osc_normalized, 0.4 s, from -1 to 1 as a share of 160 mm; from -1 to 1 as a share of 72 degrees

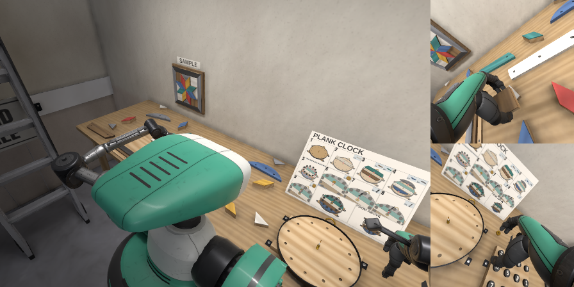R 399 -426 181, 0 0 -100, 100 2 0, 65, tips 15 7 125, 24 87 125, 6 87 125, -10 40 66, -22 40 59. L 420 452 79, 1 -1 -100, -99 -14 -1, 51, tips 14 -9 124, 23 -74 125, 6 -74 125, -10 -43 56, -22 -41 51. Base. Camera -143 -274 764, 63 53 -57, 65 -76 2

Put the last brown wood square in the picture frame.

[0.000, 0.000, 0.000, 0.000, 0.000, 0.000, -0.36, 0.000, 0.000, 0.000, 0.000, 0.000, 0.000, 0.000, 0.000, 0.000, 0.000, 0.000, 0.000, 0.000, 0.000, 0.000, -0.111, 0.699, -0.068, -0.002, 0.003, -0.053, 0.24, 0.000, 0.000, 0.000, 0.000, 0.000, 0.000, 0.000, 0.000, 0.000, 0.000, 0.000, 0.000, 0.000, 0.000, 0.000, 0.000, 0.000, 0.000]
